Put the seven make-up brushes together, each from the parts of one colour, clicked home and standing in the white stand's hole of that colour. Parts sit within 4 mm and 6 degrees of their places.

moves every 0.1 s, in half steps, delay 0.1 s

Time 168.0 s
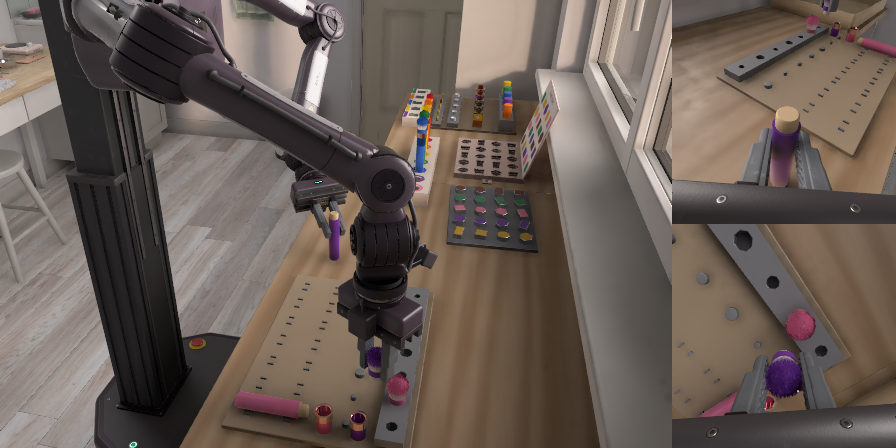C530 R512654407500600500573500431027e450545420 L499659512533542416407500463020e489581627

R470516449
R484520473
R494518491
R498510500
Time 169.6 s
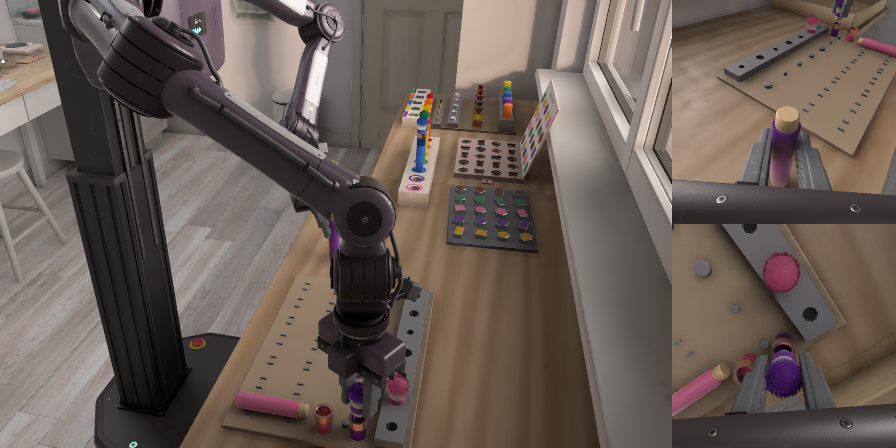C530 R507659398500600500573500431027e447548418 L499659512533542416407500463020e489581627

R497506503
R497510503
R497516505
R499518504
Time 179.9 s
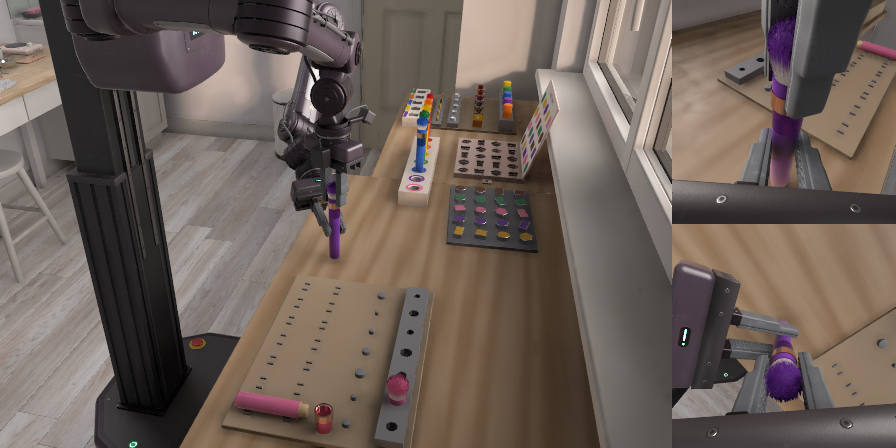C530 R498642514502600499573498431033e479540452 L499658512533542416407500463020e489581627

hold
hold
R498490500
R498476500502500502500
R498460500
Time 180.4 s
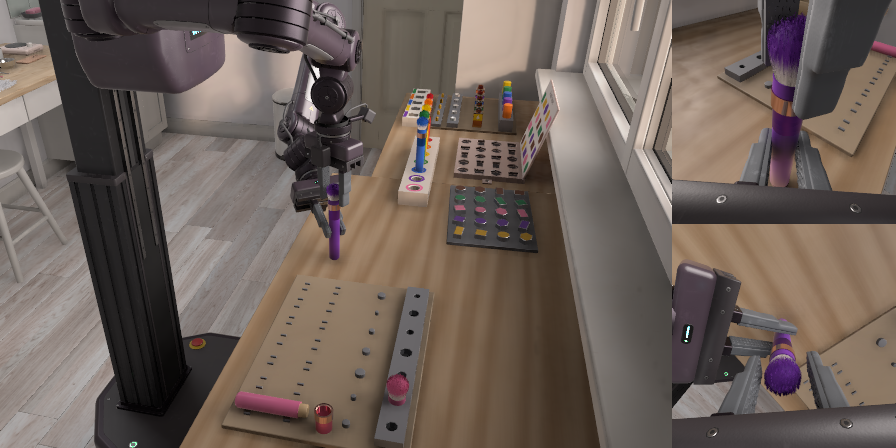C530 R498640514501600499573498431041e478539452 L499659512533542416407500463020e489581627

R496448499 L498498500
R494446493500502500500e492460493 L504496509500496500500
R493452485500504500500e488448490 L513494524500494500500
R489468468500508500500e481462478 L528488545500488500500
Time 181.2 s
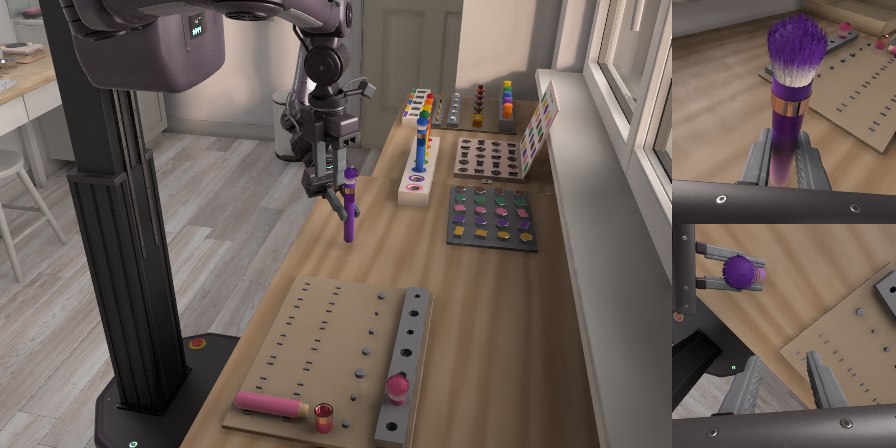C530 R496625504501600500565499424041e471528441 L508654526544543421413500451020e486575637

R482498436500518500500 L550462579500478500500
R482496436500516500500e455496455 L553472580500476500500e478464540
R484496436500516500500 L555482582500476500500e479468533
R484496436500518500500 L556490584500476500500e478472530
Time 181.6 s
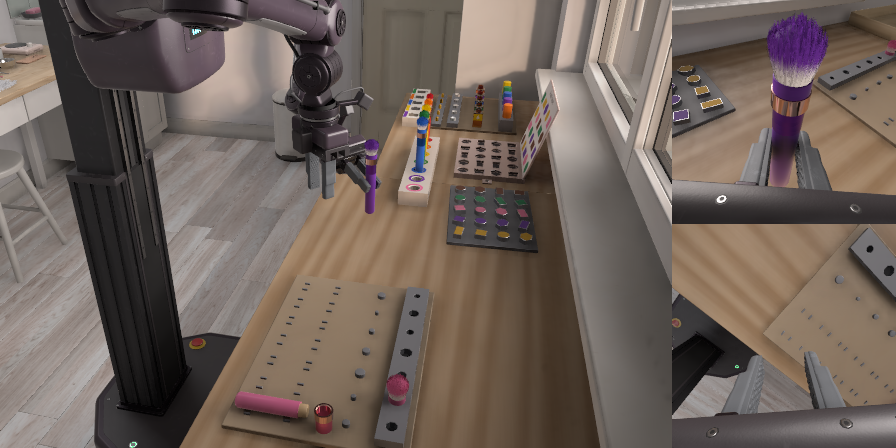C530 R492625490501600500554499416037e461528429 L521647544558543430423500436020e480567648

R482496436500518502500 L556496586502476500500e479476525
R482496436500518502500 L554498588502476500500e480480521
R482496436498518500500 L554498588500474500500
R482496438498518500500 L556496586500474500500
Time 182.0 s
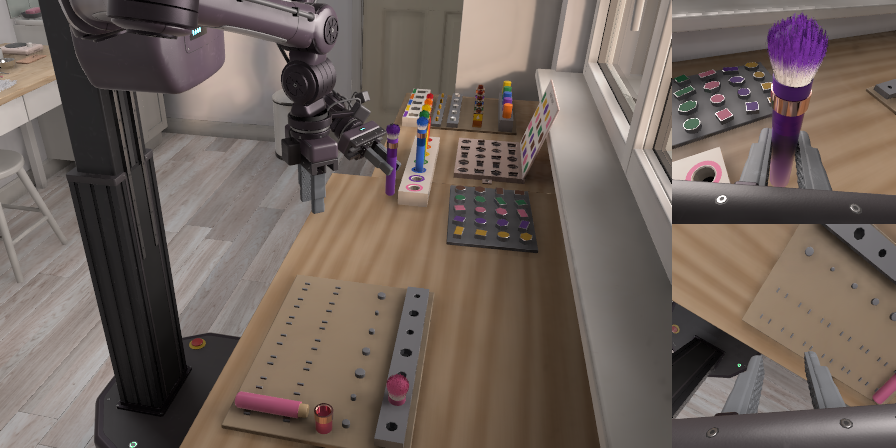C530 R489624476500600501542500409037e448528420 L533646563569543442436500423020e475561654

R482496438500518500500 L556498586500476498500
R482496436500518500500 L551500581500478498500
R482496436500518500500 L545502574500478498500
R482496436500518500500 L530504553500484500500
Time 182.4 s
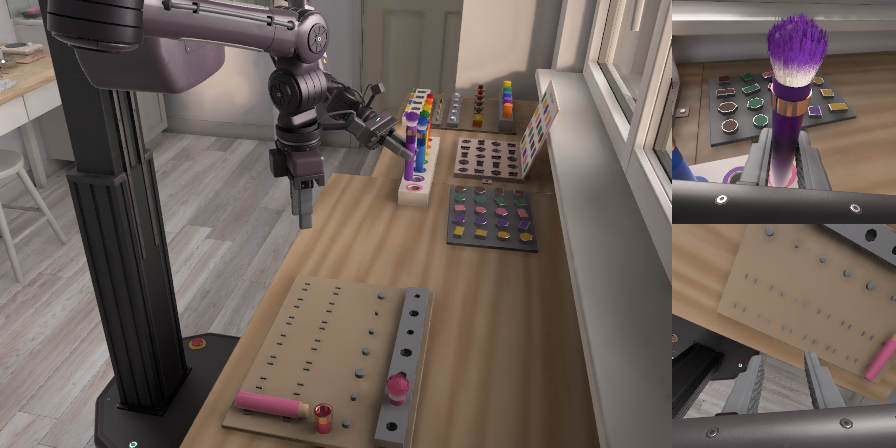C530 R485624462500600500529500404037e435531414 L546646582579542455451500413020e471558657

R482496436500518500500 L517504531500492500500
R484496436498518500500e455506490 L507502515500496500500
R482496438498518500500e455504492
R482496438500518500500
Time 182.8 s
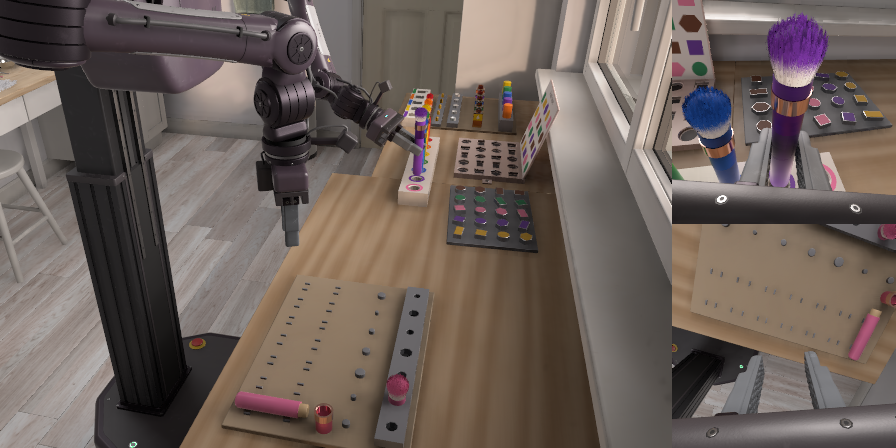C530 R481623448500600500515500401037e422533410 L551647590582542462458500409020e471558658

R482496438500518500500
R482496436500518500500
R484496436500516500500
R484496438498516500500
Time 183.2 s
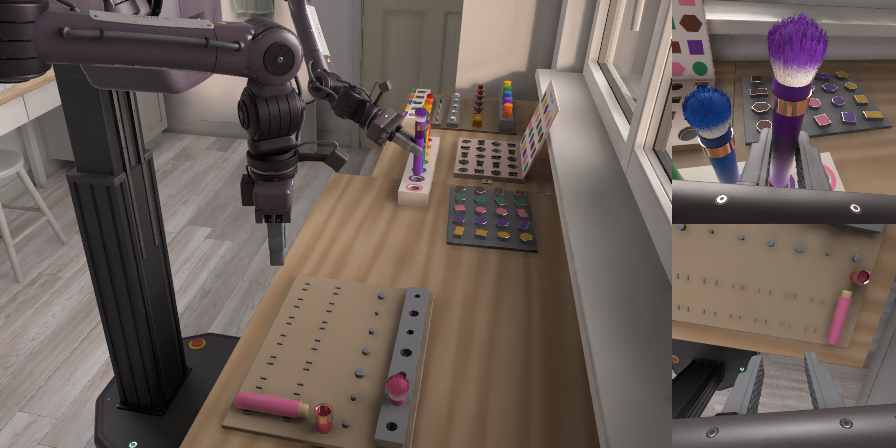C530 R478622434500600501501501400037e411537409 L551647590582542462458500409020e470558658

R482496438498518500500
R483496442500518500500
R484496444500516500500
R485502450498514500500
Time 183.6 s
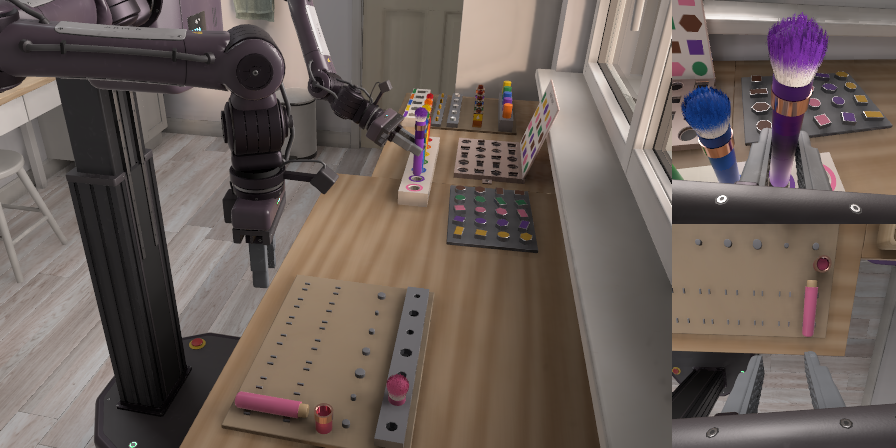C530 R475622420500600501488501401037e404540409 L551647590582542462458500409020e471558658

R486510456498514500500
R491524467500510500500
R494540483
R497550495
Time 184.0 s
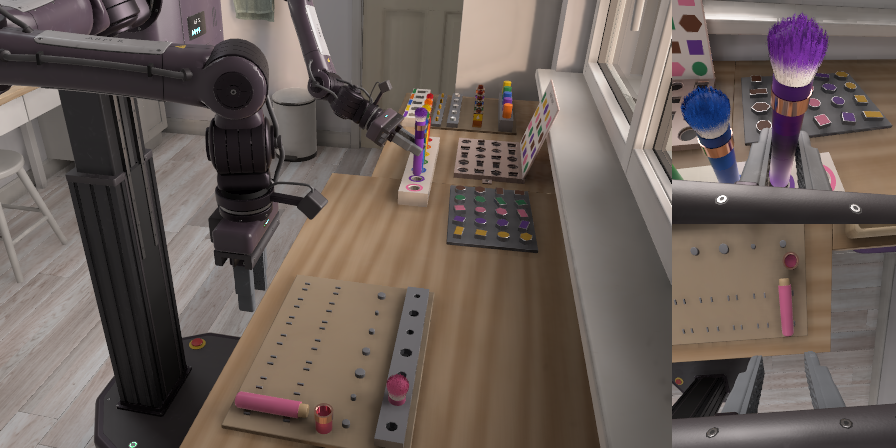C530 R472624410499600501479501402037e401541409 L551647590582542462458500409020e471558658

R498554500
R498556502
R498556502
R498556502
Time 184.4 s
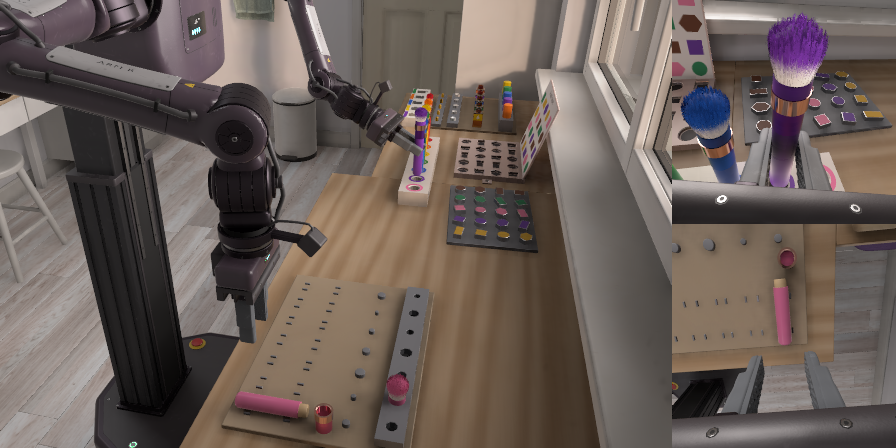C530 R472637410499600501478500402037e403542409 L551647590582542462458500409020e471558658

R498556500
R498556500
R498556500
R498554502e525516501 Le502502498
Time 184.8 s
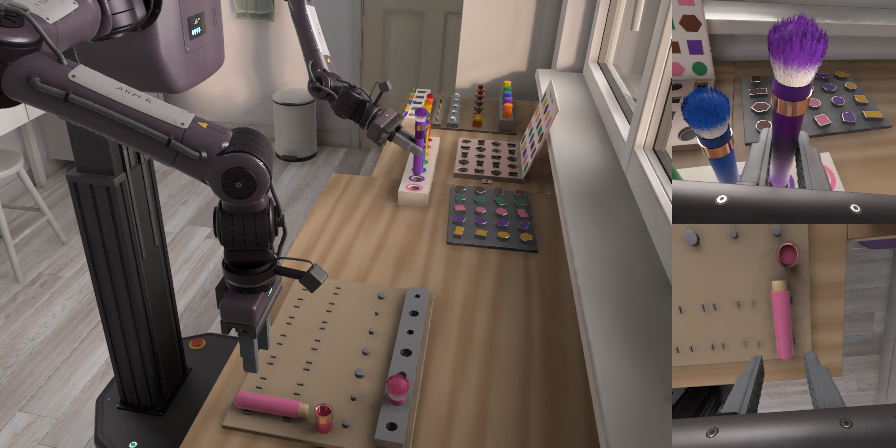C530 R472650410499600501478500402037e409542409 L551647590582542462458500409020e471558658

R496552501e525518501
R496544501 Le507500496
R500528500
R498514500
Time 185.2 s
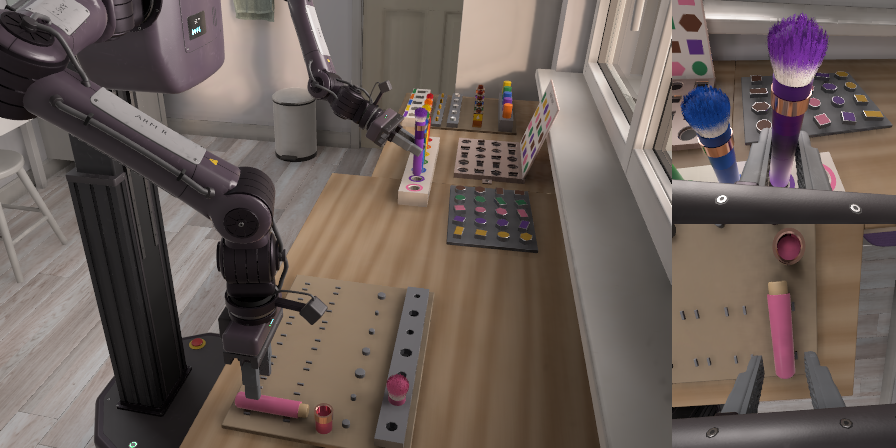C530 R472661410499600501478500402037e414545409 L551647590582543462458500409020e471558658

hold
hold
hold
hold
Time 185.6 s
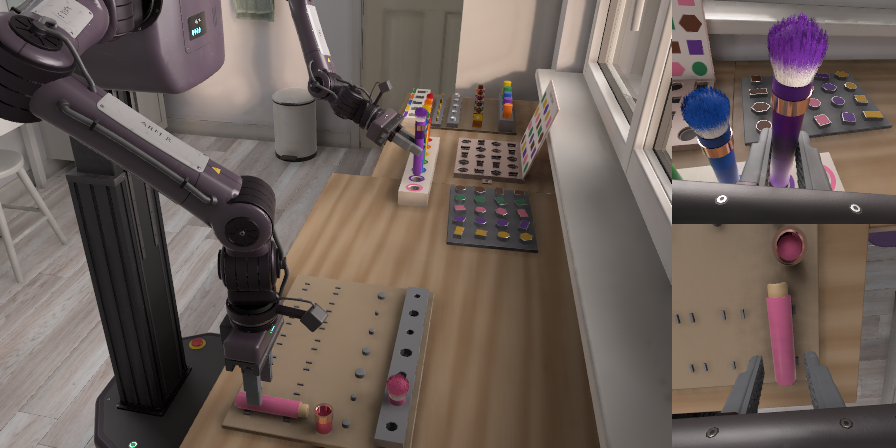C530 R472663410500600501478500402037e415546409 L551647590582542462458500409020e471558657

hold
R498500502
hold
R498498502
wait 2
R498506500500502500500 L498504500500500498500
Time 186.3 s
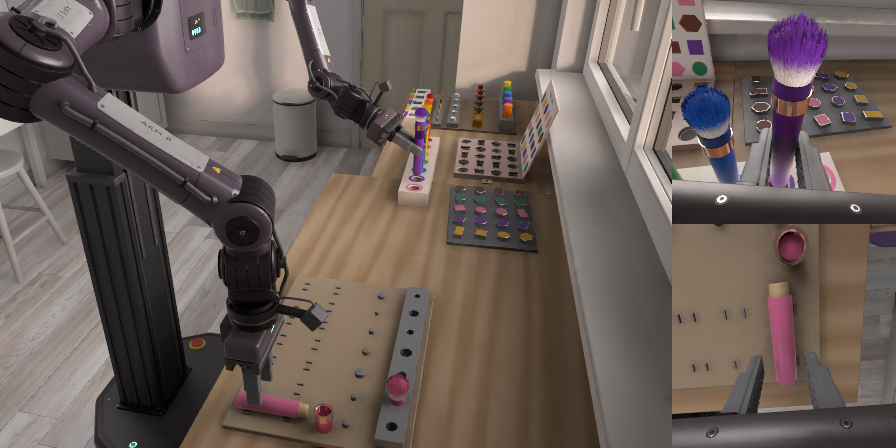C530 R472663410500600500478500402037e415546409 L551647590582542462458500409020e471558657

R498516500500502498500 L500512500
R500526500 L500522500
R500530500 L498526502500500498500
R498526502 L498528500
